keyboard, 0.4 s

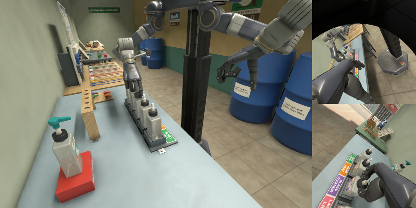R -100 274 637, 0 100 0, 28 0 -96, 27, tips 15 27 124, 23 68 125, 7 68 125, -10 42 56, -22 42 51. L 276 186 487, 1 100 0, 62 0 -79, 94, tips 15 8 124, 24 -101 125, 6 -101 125, -10 -40 66, -21 -39 60. Base. Camera 1222, -2 46 89, 100 5 0

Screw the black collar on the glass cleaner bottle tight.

R> f1 e43 x15 thumb 0 -5 1 index 0 1 0 middle -1 1 1
